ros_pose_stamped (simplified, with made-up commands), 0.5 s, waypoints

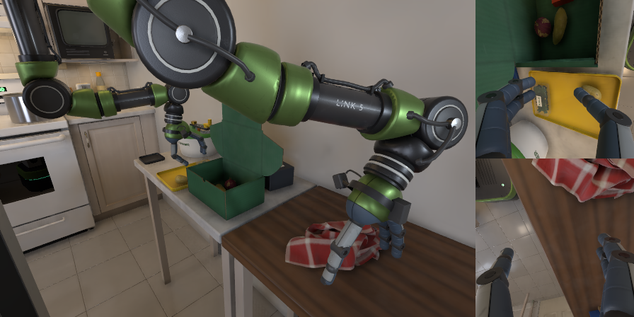R 569 -399 125, 0 0 -100, 100 0 0, 126, tips 0 -75 146, 12 74 147, -12 74 147. L 458 240 115, 45 -2 -89, -89 -7 -45, 59, tips 0 39 145, 12 -38 147, -12 -38 147. Base. Camera 250 -603 436, 39 85 -36, 91 -42 -2
right_pose: {position: {x: 0.5688, y: -0.3992, z: 0.1252}, orientation: {x: -0.707, y: -0.707, z: 0.000, w: 0.001}}
right_gripper: {position: 0.1261}
right_thumb: {thumb_x: 0.0000, thumb_y: -0.0749, thumb_z: 0.1456}
right_index: {index_x: 0.0115, index_y: 0.0736, index_z: 0.1467}
right_middle: {middle_x: -0.0115, middle_y: 0.0736, middle_z: 0.1467}
left_pose: {position: {x: 0.4581, y: 0.2395, z: 0.1154}, orientation: {x: -0.708, y: 0.666, z: -0.176, w: 0.152}}
left_gripper: {position: 0.0593}
left_thumb: {thumb_x: 0.0000, thumb_y: 0.0387, thumb_z: 0.1454}
left_index: {index_x: 0.0115, index_y: -0.0377, index_z: 0.1467}
left_middle: {middle_x: -0.0115, middle_y: -0.0378, middle_z: 0.1468}
base: {forward: 0.0000, left: 0.0000, turn_left: 0.000}

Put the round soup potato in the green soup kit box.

right_pose: {position: {x: 0.5688, y: -0.3993, z: 0.1250}, orientation: {x: -0.707, y: -0.707, z: 0.000, w: 0.001}}
left_pose: {position: {x: 0.4329, y: 0.2522, z: 0.0906}, orientation: {x: -0.884, y: 0.435, z: -0.154, w: 0.073}}
left_gripper: {position: 0.0597}
left_thumb: {thumb_x: 0.0000, thumb_y: 0.0388, thumb_z: 0.1454}
left_index: {index_x: 0.0115, index_y: -0.0377, index_z: 0.1468}
left_middle: {middle_x: -0.0115, middle_y: -0.0376, middle_z: 0.1468}
base: {forward: -0.0001, left: -0.0001, turn_left: 0.000}
